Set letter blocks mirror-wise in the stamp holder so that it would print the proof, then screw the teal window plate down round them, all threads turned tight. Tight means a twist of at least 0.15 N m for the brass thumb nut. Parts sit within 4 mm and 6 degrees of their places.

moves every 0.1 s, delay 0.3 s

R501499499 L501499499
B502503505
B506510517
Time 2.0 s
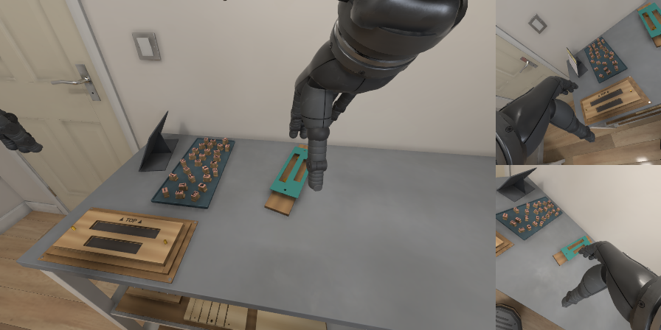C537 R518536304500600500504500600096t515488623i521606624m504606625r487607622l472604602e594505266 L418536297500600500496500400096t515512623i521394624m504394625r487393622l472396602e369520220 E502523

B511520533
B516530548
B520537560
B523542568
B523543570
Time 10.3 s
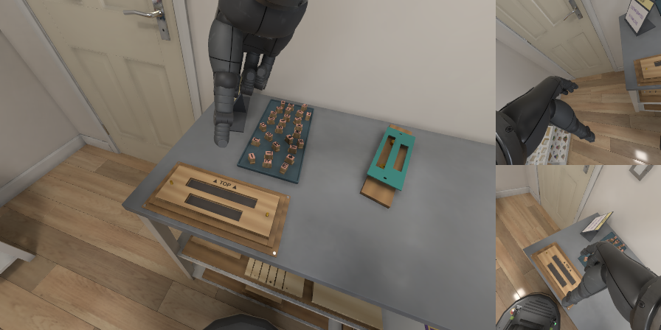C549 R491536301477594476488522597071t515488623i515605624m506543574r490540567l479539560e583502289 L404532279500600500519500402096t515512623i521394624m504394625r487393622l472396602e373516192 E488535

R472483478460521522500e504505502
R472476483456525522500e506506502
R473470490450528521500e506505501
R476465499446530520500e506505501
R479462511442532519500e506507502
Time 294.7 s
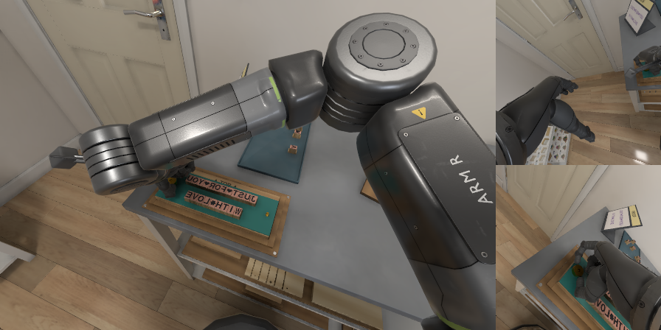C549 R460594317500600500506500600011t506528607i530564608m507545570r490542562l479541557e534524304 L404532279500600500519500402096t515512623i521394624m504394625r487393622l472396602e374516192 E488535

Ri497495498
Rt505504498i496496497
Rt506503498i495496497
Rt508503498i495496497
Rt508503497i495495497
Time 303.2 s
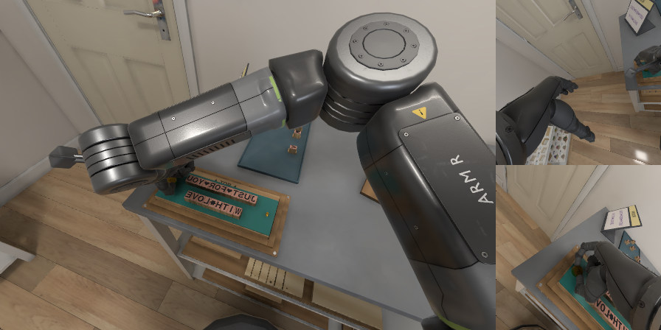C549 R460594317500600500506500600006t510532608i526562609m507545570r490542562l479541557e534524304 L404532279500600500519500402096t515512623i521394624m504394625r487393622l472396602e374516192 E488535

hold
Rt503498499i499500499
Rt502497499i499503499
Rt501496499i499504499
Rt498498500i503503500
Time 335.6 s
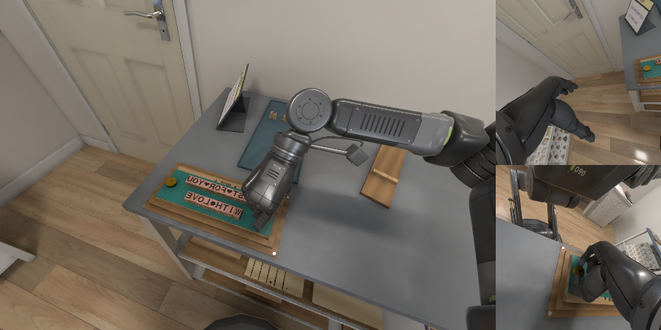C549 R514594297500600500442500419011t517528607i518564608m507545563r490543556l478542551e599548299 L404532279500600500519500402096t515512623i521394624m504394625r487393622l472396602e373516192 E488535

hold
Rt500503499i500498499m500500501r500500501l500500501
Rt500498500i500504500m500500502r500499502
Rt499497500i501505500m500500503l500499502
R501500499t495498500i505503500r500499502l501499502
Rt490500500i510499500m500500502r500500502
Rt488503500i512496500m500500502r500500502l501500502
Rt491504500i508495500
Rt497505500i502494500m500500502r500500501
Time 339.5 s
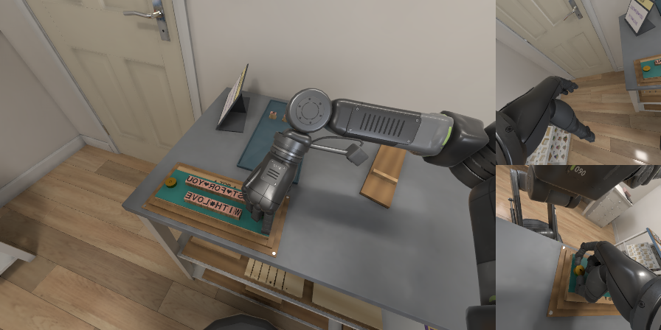C549 R514594297500600500442500419006t509532608i526562608m507545570r490542562l478541556e599548298 L404532279500600500519500402096t515512623i521394624m504394625r487393622l472396602e373516192 E488535

Rt502498499i498499499
Rt501497500i500502500
Rt501496500i500505500
Rt499497500
Rt493499500i505502500
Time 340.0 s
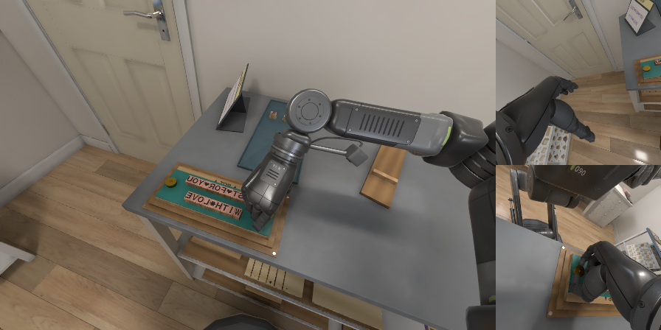C549 R514594297500600500442500419010t519530607i517564608m507545570r490542562l478541556e599548299 L404532279500600500519500402096t515512623i521394624m504394625r487393622l472396602e373516192 E488535

Rt488501500i511498500
Rt486503500i513495500
Rt491504500i508494500
Rt497506499i501493499
Rt503508499i496492498
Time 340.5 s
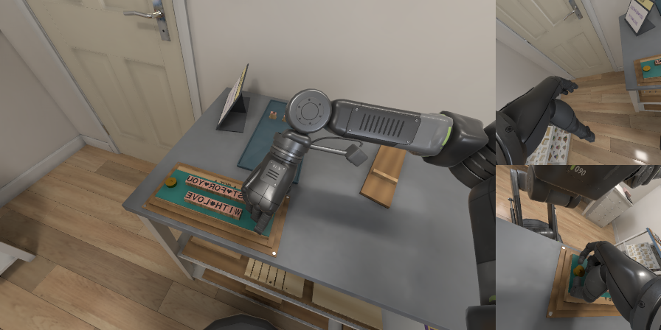C549 R514594297500600500442500419015t512526607i523568608m507545570r490542562l478541556e599548299 L404532279500600500519500402096t515512623i521394624m504394625r487393622l472396602e373516192 E488535

Rt505508498i495492497
Rt506505499i497495498
Rt506504499i497497499
Rt507504498i496497498
Rt507503498i495498498
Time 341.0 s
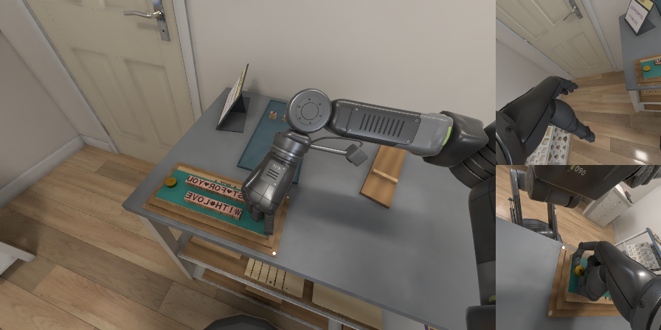C549 R514594297500600500442500419004t505533607i528559607m507545570r490542562l478541556e599548299 L404532279500600500519500402096t515512623i521394624m504394625r487393622l472396602e373516192 E488535

Rt508503497i494497497
Rt509503497
Rt508503497i495495497
Rt507504497
hold
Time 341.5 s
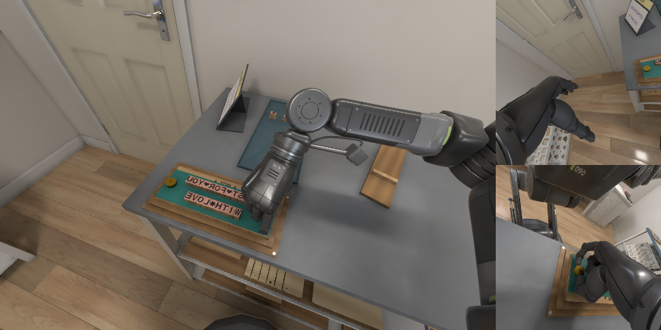C549 R514594297500600500442500419007t510532608i524563609m507545570r490542562l478541556e599548299 L404532279500600500519500402096t515512623i521394624m504394625r487393622l472396602e373516192 E488535

Rt502497500i498501500
Rt502496500i499504500
Rt501496500i499505500
Rt496498500i503503500
Rt490500500i509500500
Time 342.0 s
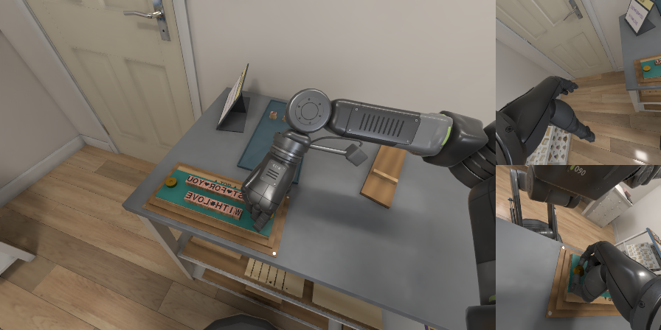C549 R514594297500600500442500419009t518530607i518564608m507545570r490542562l478541556e599548299 L404532279500600500519500402096t515512623i521394624m504394625r487393622l472396602e373516192 E488535

Rt486502500i513496500
Rt488503500i510495500
Rt495505499i504494499
Rt501507499i498493499
Rt505509499i496492498
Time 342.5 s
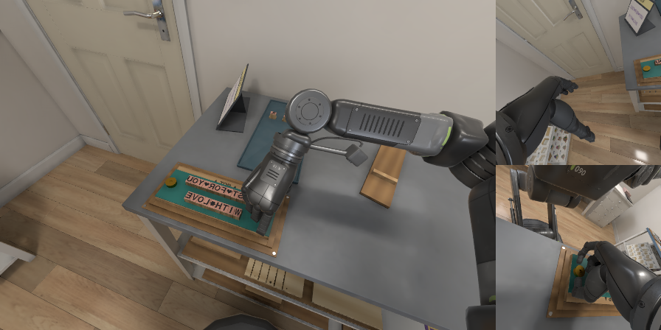C549 R514594297500600500442500419014t509527607i526567608m507545570r490542562l478541556e599548299 L404532279500600500519500402096t515512623i521394624m504394625r487393622l472396602e373516192 E488535

Rt506506499i496494498
hold
Rt506504498i496497498
Rt507503498i496497498
Rt508503498i495497498
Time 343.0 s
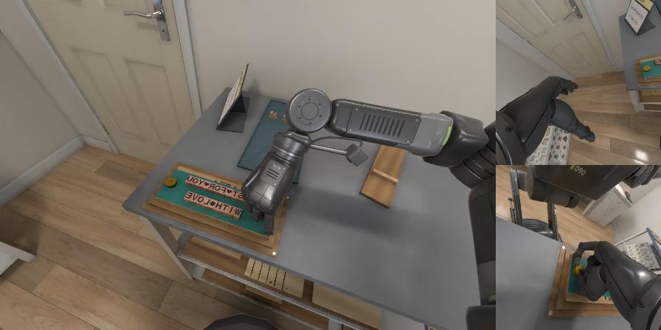C549 R514594297500600500442500419003t505533607i528559608m507545570r490542562l478541556e599548299 L404532279500600500519500402096t515512623i521394624m504394625r487393622l472396602e373516192 E488535

Rt508503497i494497497
Rt509503497i494496497
Rt508503497i495495497
hold
Rt503497500i498500500
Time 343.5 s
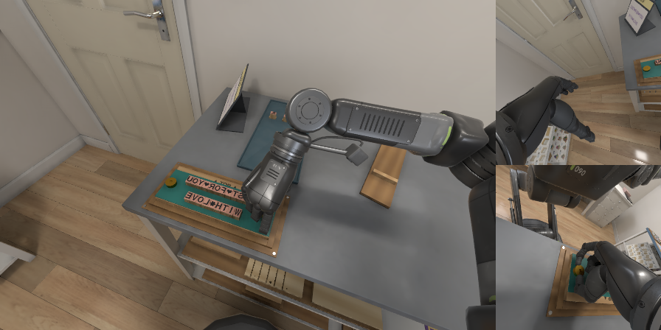C549 R514594297500600500442500419006t510532608i525562609m507545570r490542562l478541556e599548299 L404532279500600500519500402096t515512623i521394624m504394625r487393622l472396602e373516192 E488535

Rt502496500i499503500
Rt501496500i499504500
Rt498497499i501503499
Rt493499500i507501500
Rt488501500i512498500
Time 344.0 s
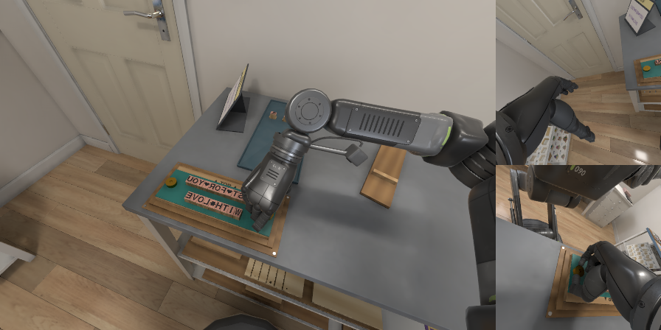C549 R514594297500600500442500419011t518528607i517565608m507545570r490542562l478541556e599548299 L404532279500600500519500402096t515512623i521394624m504394625r487393622l472396602e373516192 E488535

Rt486504500i512495500
Rt491505500i506494500
Rt498506499i500493499
Rt504508499i496492498
Rt506508499i496493498
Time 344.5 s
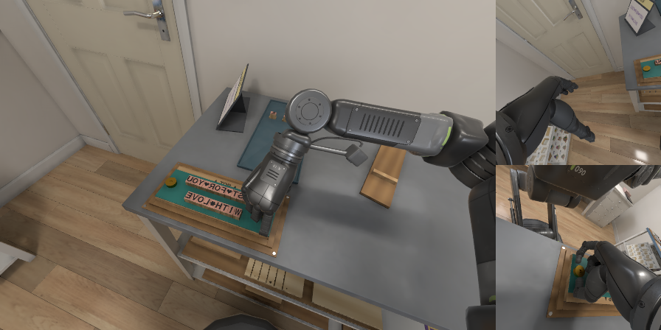C549 R514594297500600500442500419014t509527607i527567608m507545570r490542562l478541556e599548299 L404532279500600500519500402096t515512623i521394624m504394625r487393622l472396602e373516192 E488535

Rt506505499
Ri497497498
Rt507503498i496497498
Rt508503498i495498498
Rt509503498i494497498
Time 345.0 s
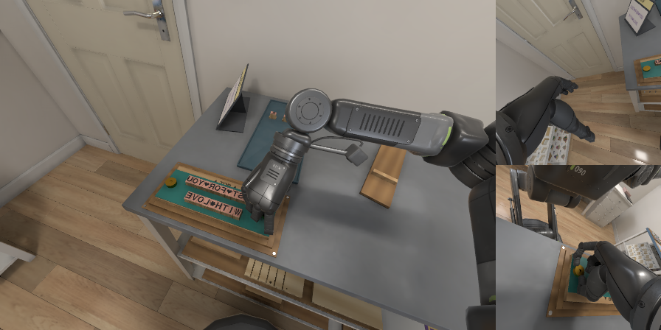C549 R514594297500600500442500419003t505533607i528559608m507545570r490542562l478541556e599548299 L404532279500600500519500402096t515512623i521394624m504394625r487393622l472396602e373516192 E488535

Rt509503497i494496497
Rt508503497i494495497
Rt507503497
hold
Rt502497499i499501499
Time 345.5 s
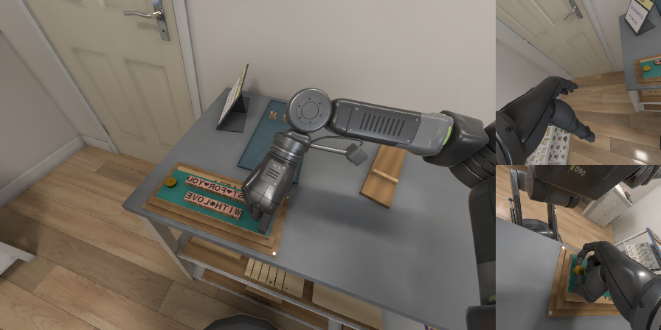C549 R514594297500600500442500419007t512532608i523563609m507545570r490542562l478541556e599548299 L404532279500600500519500402096t515512623i521394624m504394625r487393622l472396602e373516192 E488535

Rt502496499i500504500
Rt500496500
Rt495498500i504503500
Rt489500500i510499500
Rt486503500i513496500
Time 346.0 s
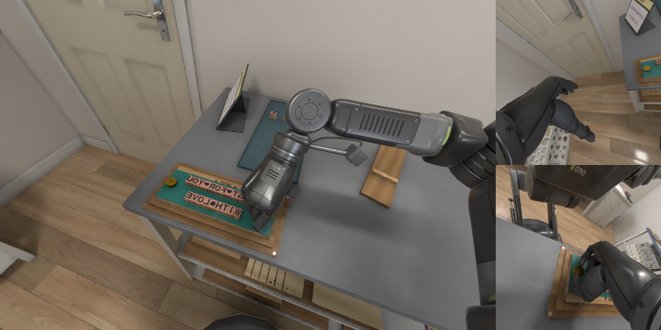C549 R514594297500600500442500419012t518528607i517566608m507545570r490542562l478541556e599548299 L404532279500600500519500402096t515512623i521394624m504394625r487393622l472396602e373516192 E488535

Rt489504500i509495500
Rt496505500i503494499
Rt502507499i497493498
Rt505508499i495492498
Rt506506499
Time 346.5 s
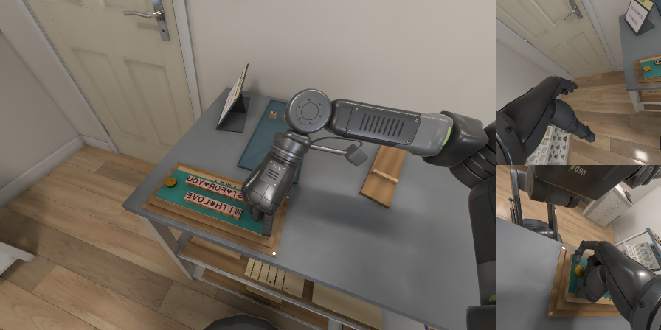C549 R514594297500600500442500419012t506528607i529566608m507545570r490542562l478541556e599548299 L404532279500600500519500402096t515512623i521394624m504394625r487393622l472396602e373516192 E488535

Rt506504499
R501500499t507503498i497497498
Rt507503498i495498498
Rt508503498i494498498
Rt509503498i494496498
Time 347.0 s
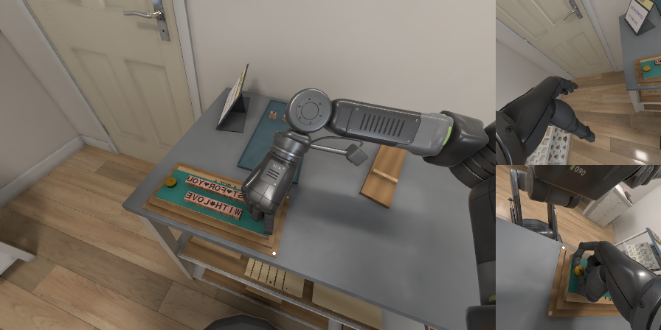C549 R514594297500600500442500419004t506533607i528559608m507545570r490542562l478541556e599548299 L404532279500600500519500402096t515512623i521394624m504394625r487393622l472396602e373516192 E488535

Rt508503497i494495497
Rt507503497i496494497
Rt506504497
Rt503498500i499500500
Rt502496500i499503500
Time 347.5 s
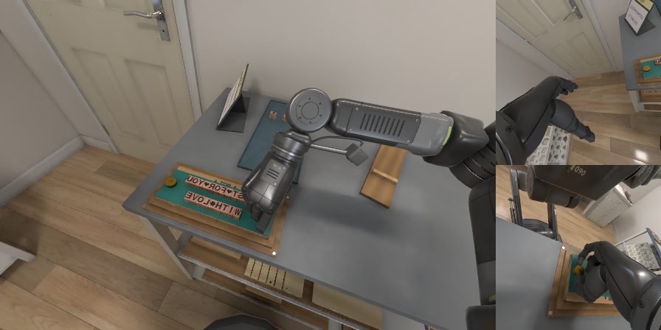C549 R514594297500600500442500419008t514531608i521564609m507545570r490542562l478541556e599548299 L404532279500600500519500402096t515512623i521394624m504394625r487393622l472396602e373516192 E488535

Rt501496500i499504500
Rt497497500i502503500
Rt491500500i508500500
Rt487502500i513497500
Rt487504500i511495500
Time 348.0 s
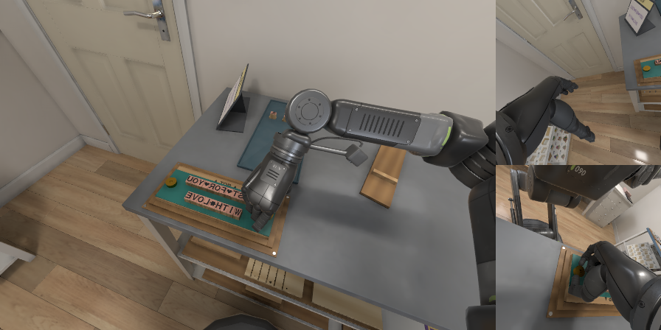C549 R514594297500600500442500419013t519528607i517566608m507545570r490542562l478541556e599548299 L404532279500600500519500402096t515512623i521394624m504394625r487393622l472396602e373516192 E488535

Rt493504499i505495499
Rt500506499i499493499
Rt505508499i496492498
Rt507506499i496493498
hold
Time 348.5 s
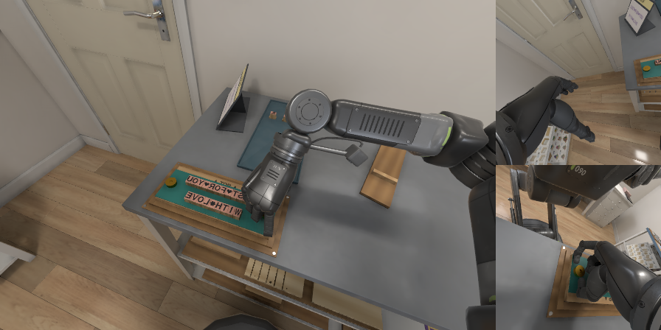C549 R514594297500600500442500419010t503529607i531563608m507545570r490542562l478541556e599548299 L404532279500600500519500402096t515512623i521394624m504394625r487393622l472396602e373516192 E488535

Ri496497498
Rt506503498i495498498
Rt508503498i495498498
Rt508503497i494497497
Rt508503497i494496497
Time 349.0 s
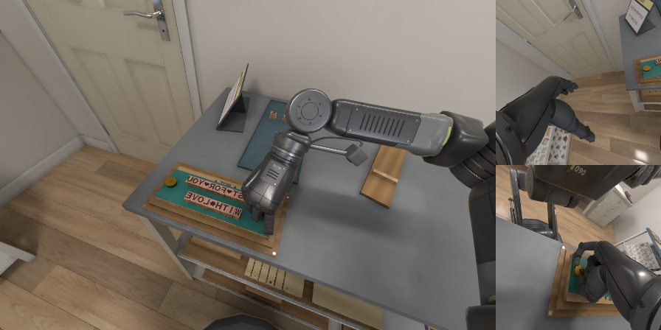C549 R514594297500600500442500419004t507533607i528559608m507545570r490542562l478541556e599548299 L404532279500600500519500402096t515512623i521394624m504394625r487393622l472396602e373516192 E488535

Rt508503497i495494497
hold
Rt503497500i498499500
Rt502497500i499502500
R501500499t502496500i499504500
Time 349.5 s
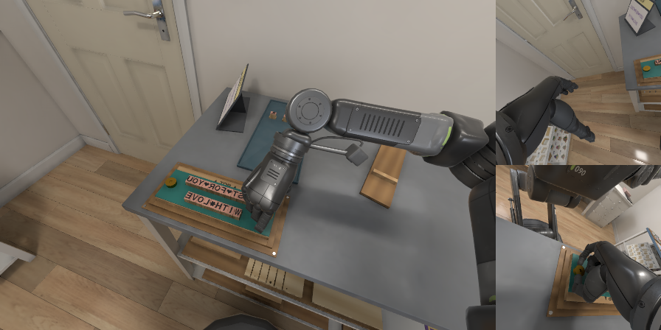C549 R514594297500600500442500419008t514532607i520565609m507545570r490542562l478541556e599548299 L404532279500600500519500402096t515512623i521394624m504394625r487393622l472396602e373516192 E488535

Rt500497499i501503499
Rt494498499i506501499
Rt488501500i511498500
Rt486503500i512496500
Rt490504500i507495500
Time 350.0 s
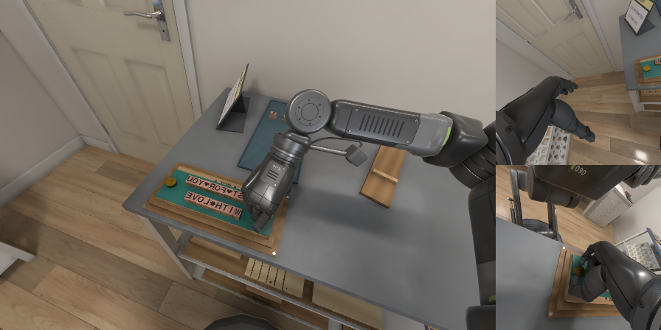C549 R514594297500600500442500419014t519527607i517567608m507545570r490542562l478541556e599548299 L404532279500600500519500402096t515512623i521394624m504394625r487393622l472396602e373516192 E488535

Rt497506499i501494499
Rt503508499i497492498
Rt506508499i496492498
Rt506505500i497495499
Rt506504499i497497499
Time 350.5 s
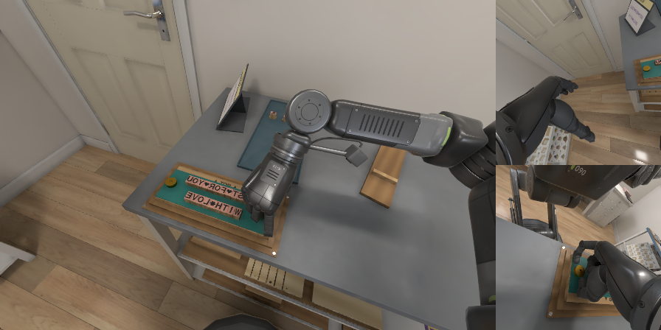C549 R514595297500600500442500419008t503530606i530562608m507545570r490542562l478541556e599548299 L404532279500600500519500402096t515512623i521394624m504394625r487393622l472396602e373516192 E488535

Rt507503498i496497498
Rt507503498i495498498
Rt508503498i494497498
Rt509503497i494496497
Rt508503497i494495497
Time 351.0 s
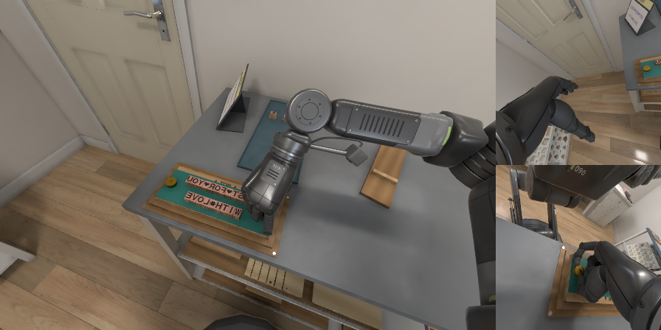C549 R514594297500600500442500419004t507533607i528560608m507545570r490542562l478541556e599548299 L404532279500600500519500402096t515512623i521394624m504394625r487393622l472396602e373516192 E488535

Rt507503497
hold
Rt503497500i499500500
Rt502496499i499504500
hold
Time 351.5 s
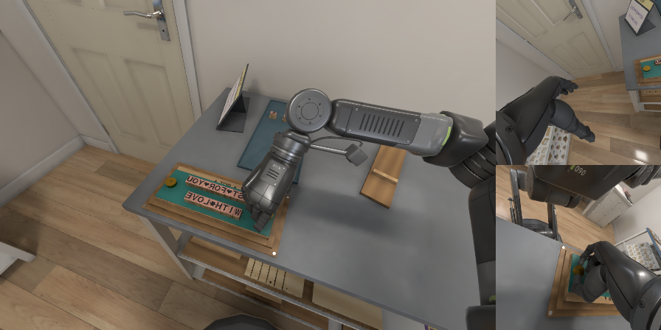C549 R514594297500600500442500419009t516531607i518564608m507545570r490542562l478541556e599548299 L404532279500600500519500402096t515512623i521394624m504394625r487393622l472396602e373516192 E488535

Rt496498500i503503500
Rt490500500i509500499
Rt486502500i513496499
Rt488503500
Rt494505500i504494500
